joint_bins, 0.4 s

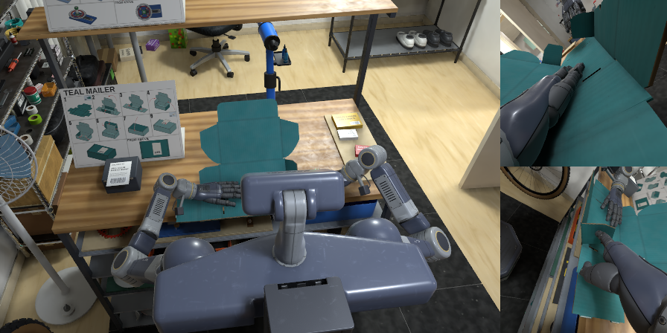R joints 63 62 -62 103 93 -96 -44, 413 -217 911, 1 -2 -100, 21 98 -2, 63, tips 20 72 107, 28 147 92, 4 154 102, -18 145 97, -39 123 85. L joints 47 56 -71 67 112 -77 -81, 514 129 818, 2 -41 -91, -3 91 -41, 29, tips 56 -104 74, 27 -143 97, 4 -153 102, -18 -145 98, -40 -125 83. Torso joints 483. Base. Camera -392 112 1926, 70 -6 -71, -11 -99 -2

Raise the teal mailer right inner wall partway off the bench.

189 101 139 129 134 119 87 168 128 128 128 127 125 133 128 129 127 128 128 128 128 128 128 128 128 128 128 128 128 128 39 128 128 128 128 128 128 128 127 127 128 129 129 128 128 128 128 128 128 128
